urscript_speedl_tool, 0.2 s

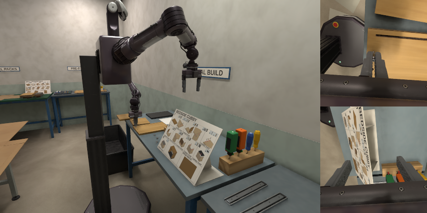R 189 144 989, 0 100 0, 91 0 42, 90. L -218 509 1372, 1 100 -1, 91 -1 42, 4. Base. Camera 556, 0 24 97, 100 0 0

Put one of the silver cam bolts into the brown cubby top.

speedl(in_tool([-0.002, -0.001, 0.000, 0.00, 0.00, 0.00]), a=5) # right
rq_move(46) # right
speedl(in_tool([-0.002, -0.004, 0.008, 0.00, 0.00, 0.30]), a=5) # left
rq_move(255) # left
set_base([0.000, 0.000, 0.00])
